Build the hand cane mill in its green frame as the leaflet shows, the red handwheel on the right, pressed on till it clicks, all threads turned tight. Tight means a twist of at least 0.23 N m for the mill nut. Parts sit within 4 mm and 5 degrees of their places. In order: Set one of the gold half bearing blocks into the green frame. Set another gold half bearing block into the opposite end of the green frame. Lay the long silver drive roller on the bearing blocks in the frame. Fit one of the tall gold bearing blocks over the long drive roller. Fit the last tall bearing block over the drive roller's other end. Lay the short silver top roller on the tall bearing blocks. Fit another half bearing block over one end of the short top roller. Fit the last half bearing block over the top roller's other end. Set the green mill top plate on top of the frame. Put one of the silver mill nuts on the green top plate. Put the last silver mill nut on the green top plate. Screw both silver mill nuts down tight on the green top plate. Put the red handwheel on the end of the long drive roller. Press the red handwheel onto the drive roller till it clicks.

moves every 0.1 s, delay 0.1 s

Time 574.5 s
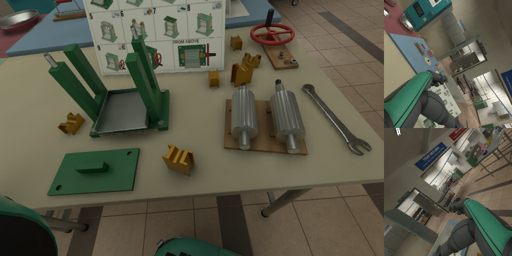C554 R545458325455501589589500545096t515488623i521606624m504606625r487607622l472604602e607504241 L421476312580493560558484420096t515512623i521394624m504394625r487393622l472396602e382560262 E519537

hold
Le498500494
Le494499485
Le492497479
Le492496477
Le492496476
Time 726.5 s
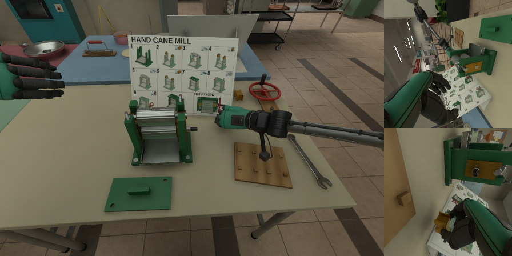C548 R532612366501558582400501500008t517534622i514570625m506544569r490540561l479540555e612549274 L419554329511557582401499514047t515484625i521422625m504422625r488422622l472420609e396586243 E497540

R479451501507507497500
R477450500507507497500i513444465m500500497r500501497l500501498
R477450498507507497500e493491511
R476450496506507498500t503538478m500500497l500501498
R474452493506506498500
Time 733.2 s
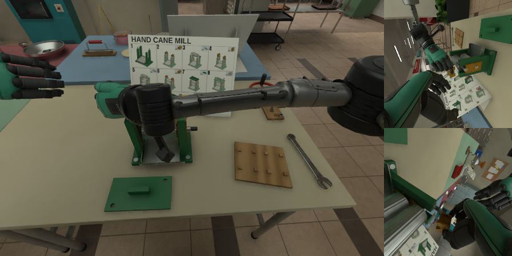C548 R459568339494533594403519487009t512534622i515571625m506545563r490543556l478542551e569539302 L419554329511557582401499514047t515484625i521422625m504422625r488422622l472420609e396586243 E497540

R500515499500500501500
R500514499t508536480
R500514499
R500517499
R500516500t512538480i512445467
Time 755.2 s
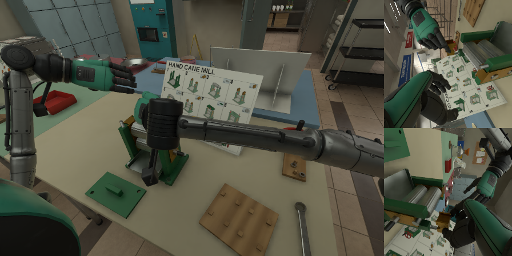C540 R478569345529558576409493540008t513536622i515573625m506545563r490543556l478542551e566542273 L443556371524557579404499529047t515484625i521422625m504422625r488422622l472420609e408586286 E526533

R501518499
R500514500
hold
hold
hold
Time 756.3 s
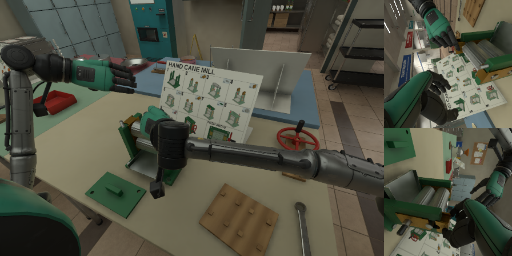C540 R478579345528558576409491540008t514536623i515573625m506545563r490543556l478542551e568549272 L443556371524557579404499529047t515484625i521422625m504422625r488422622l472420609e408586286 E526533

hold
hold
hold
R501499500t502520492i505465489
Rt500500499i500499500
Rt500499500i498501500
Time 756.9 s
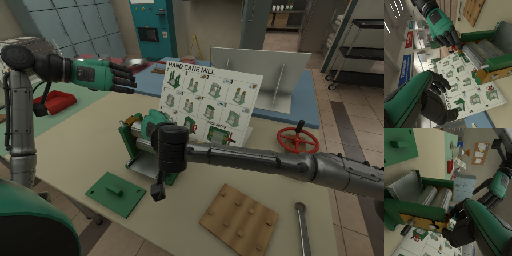C540 R478581345528558577409492540008t515536623i517573625m506545563r490543556l478542551e567550272 L443556371524557579404499529047t515484625i521422625m504422625r488422622l472420609e408586286 E526533

R501503499t498499500i496503499
R500500499500500500500t499499500i498502499
R500500499t499498500i499503500
Rt500489500i500506500m500499504r500498503l500499503
Rt500487501i500504500m500498507r500497504
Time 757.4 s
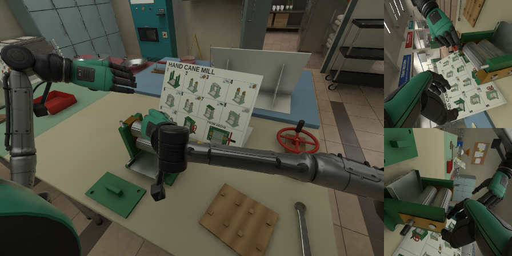C540 R478581345528558577409491540013t515533623i515576625m506545563r490543556l478542551e567550272 L443556371524557579404499529047t515484625i521422625m504422625r488422622l472420609e408586286 E526533

Rt500488501i500502500m500499509r500498506l501498506
Ri500498500l500499503
R500494500i500497500m500501504
R500483500i500496500m500501502r500500502l500500502e500488502
R500474499m500500502r500500502e500483502
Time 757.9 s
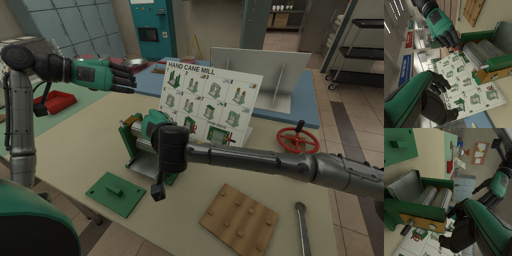C540 R478580345528558576409491540027t515519624i515578625m506543572r490541562l478540556e568550272 L443556371524557579404499529047t515484625i521422625m504422625r488422622l472420609e408586286 E526533

R500472499r500500502
R500478499r500500502l500500502
R500489500r500500502
Rl501500501
hold
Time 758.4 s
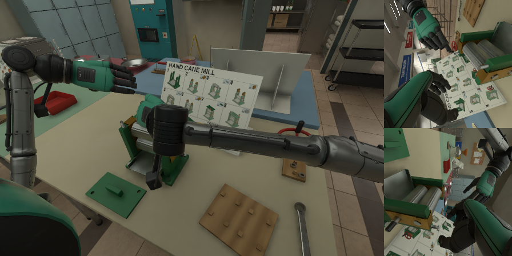C540 R478570345528558577409491540026t515519624i515576625m506543574r490540565l478540559e568544273 L443557371524557579404499529047t515484625i521422625m504422625r488422622l472420609e408586286 E526533

hold
Rl500499501
Lt499503500i499496501m500505498r500502500
Lt499511501i497487502m501517488r500515494l501506500
Lt500521500i496478500m502530471r501533477l504525492
Lt500524498i495477497m502526461r502535458l507541471
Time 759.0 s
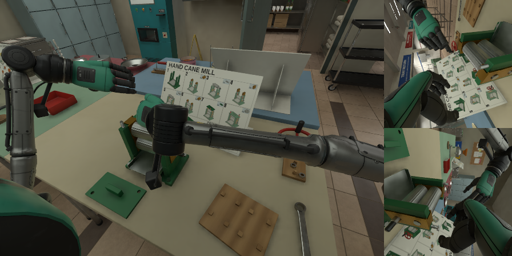C540 R478570345528558577409491540026t515519624i515576625m506543574r490540566l479539560e568544273 L443557371524557579404499529052t515490625i519413627m504434618r488431618l473424609e408586286 E526533

Lt501518498m502516463r503522455l505533456
Lt500510498m501506481r502507471l503515461
Lm500502493l501502480
Lm500500496r500500494l501500494
Lr500499496l500499497
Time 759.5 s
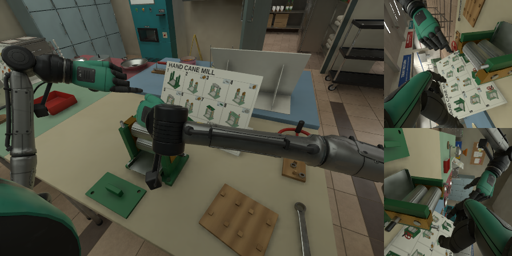C540 R478570345528558577409491540026t515519624i515576625m506543574r490540566l479539560e568544273 L443557371524557579404499529072t515512623i515395624m506457578r490461570l479462563e408586286 E526533

Lr500500498l500500498
Lr500499499l500500499
Lr500500499l500500499
Ll500499499
Le486493493
Le474486487
Le469481484
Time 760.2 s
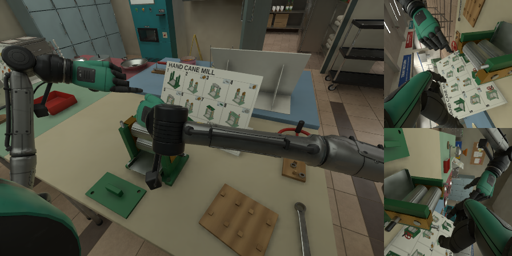C540 R478570345528558577409491540026t515519624i515576625m506543574r490540566l479539560e568544273 L443557371524557579404499529072t515512623i515394624m506456574r490460566l479461560e407586286 E526533

Le472480484
Le474478485
L499500500e476478486
L499500500e482482489
hold
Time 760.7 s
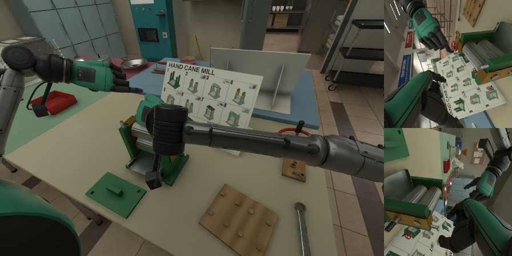C540 R478570345528558577409491540026t515519624i515576625m506543574r490540566l479539560e568544273 L443557371524557579404499529072t515512623i515394624m506456574r490460566l479461559e393575278 E526533

hold
hold
hold
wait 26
R512497497499499499500 L498504489500501500500t500495502i500508502
R526494494498498498500 L495509477500502500500
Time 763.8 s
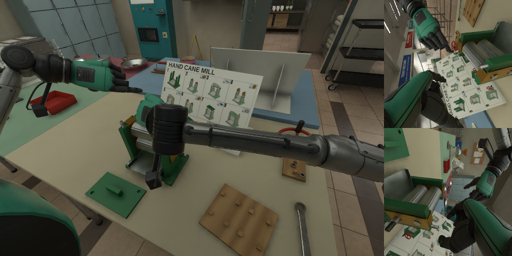C540 R478570345528558577409491540026t515519624i515576625m506543574r490540566l479539560e568544273 L443557371524557579404499529072t515512623i515394624m506456574r490460566l479461559e391573277 E526533

R541491490497498498500 L491517466500503500500t500496501
R548490487497497498500e545489481 L490522460500504500500t500496500i500501500
R553489485497497497500e550487475 L488528457500504500500t500491502i500508502m500500499r500500499l500500499
R553489484498497497500e548487471 L488530458500504500500t500498500i500501500m500501500r499500500l501500500
R553490482498497498500 L488534460499504500500t500494501i500506501
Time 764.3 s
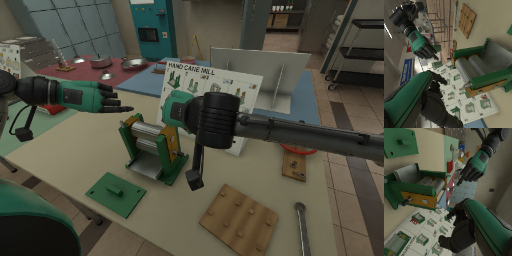C540 R497566340527560575407496536026t515519624i515576625m506543574r490540566l479539560e586540265 L439566355528556578406499534060t515505625i515403626m506456574r490460566l479461559e395585263 E526533

R553490481497497498500 L489535461499504500500t500486501i500513501m500500497r500499498l500500498
R552490480497497498500 L489538462499503500500t500501499i500497499m500499500r500500501l500500501
R552490479498498498500 L489539463499503500500m500500501r500500501l500500501
R551491478499498498500 L490540465499503501500m500500502
R551492477499498498500e531491448 L490541466500504501500
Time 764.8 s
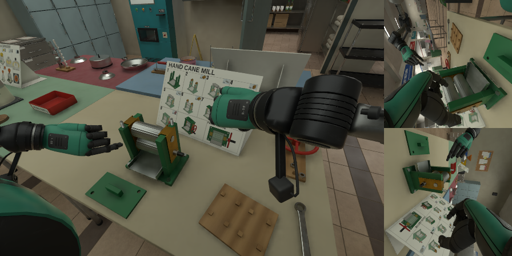C540 R523562330525561575405500532026t515519624i515576625m506543574r490540566l479539560e607536246 L433584336532557576408500539053t515499625i515407626m506456574r490460566l479461559e405595241 E526533

R551493477498498499500 L491541468500503500500
R552493477 L491540471499503500500e512494463
R552494477499499500500 L493533476e502487468
R551494476500499499500 L494525482499502500500e499488476
R551496476500498499500 L497514490
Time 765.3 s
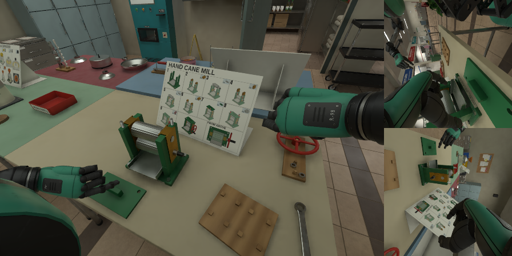C540 R549558319524562575404502529026t515519624i515576625m506543574r490540566l479539560e620534218 L429603321535557574410499544059t515503624i515403625m506456574r490460566l479461560e412594222 E526533

R551496476
R552498477500499500500 L500501500
R552499477
R552499477501499501500
R552500477
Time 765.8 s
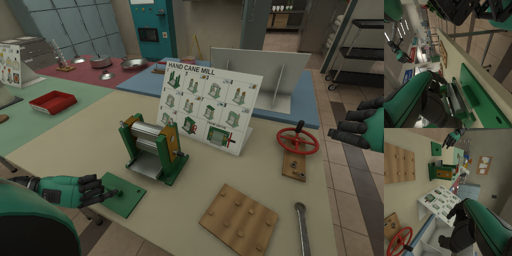C540 R574557306522561576404503527026t515519624i515576625m506543574r490540566l479539560e621535190 L428607319537557574410500545059t515503624i515403625m506456574r490460566l479461560e413593219 E526533

R553501477501500501500
R553502477501500500500
R552503478501500500500
R549503480501500501500
R541503483501500501500
